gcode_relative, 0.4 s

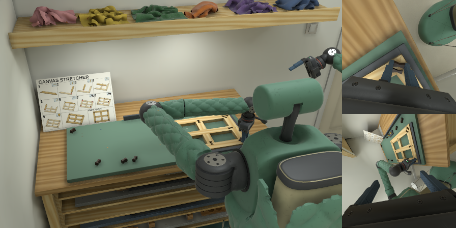R 631 -420 360, 3 86 -50, -10 -50 -86, 110. L 571 -145 59, -1 0 -100, -70 71 1, 29. Base. Camera -743 615 1168, 81 -22 -55, -25 -97 0

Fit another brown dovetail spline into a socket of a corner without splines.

T2 G91 G1 X-0.8 Y0.0 Z2.0 A0.0 B0.0 C0.0 S43.7
